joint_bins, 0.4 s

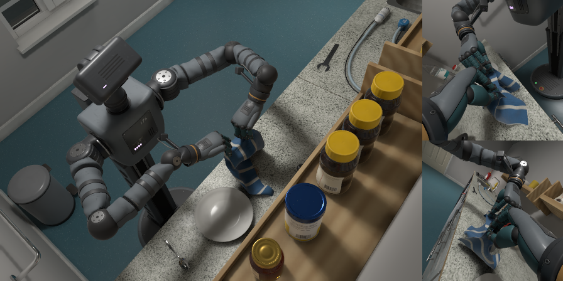R joints 101 28 -94 122 -115 29 -142, 343 140 1090, 11 41 -90, 22 88 43, 0, tips 17 41 123, 21 55 126, 5 54 126, -13 47 122, -28 49 109. L joints 84 72 -63 101 128 -92 -59, 360 228 1094, 0 -6 -100, 8 99 -6, 0, tips 15 -40 125, 22 -51 126, 5 -52 126, -13 -47 121, -28 -49 110. Torso joints 752. Camera 866 -317 2136, -45 36 -82, 76 64 -14

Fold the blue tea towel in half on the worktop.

146 131 128 125 160 128 112 0 128 128 128 128 128 128 128 128 128 128 128 128 128 128 128 147 123 119 122 136 124 135 0 128 128 128 128 128 128 128 128 128 128 128 128 128 128 128 128
